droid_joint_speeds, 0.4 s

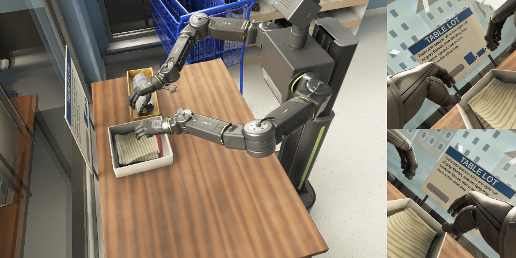R joints 92 36 -104 91 18 -35 90, 689 -84 984, 49 24 -84, 83 19 53, 24, tips 13 21 104, 17 58 105, 4 58 105, -11 58 103, -23 60 92. L joints 98 34 -113 92 16 -35 100, 687 75 984, 49 -24 -84, -82 18 -54, 25, tips 12 -20 104, 17 -58 105, 4 -58 105, -11 -58 102, -23 -60 92. Torso joints 683. Base. Camera 670 928 1906, -14 -66 -74, -97 24 -3

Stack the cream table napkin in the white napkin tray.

[0.05, 0.11, 0.02, 0.21, 0.04, -0.10, -0.03, 0.70, 0.000, 0.000, 0.000, 0.000, 0.000, 0.000, 0.000, 0.000, 0.000, 0.000, 0.000, 0.000, 0.000, 0.000, 0.000, 0.08, 0.11, 0.00, 0.20, 0.04, -0.09, -0.03, 0.69, 0.000, 0.000, 0.000, 0.000, 0.000, 0.000, 0.000, 0.000, 0.000, 0.000, 0.000, 0.000, 0.000, 0.000, 0.000, 0.000, 0.000, 0.000, 0.000]
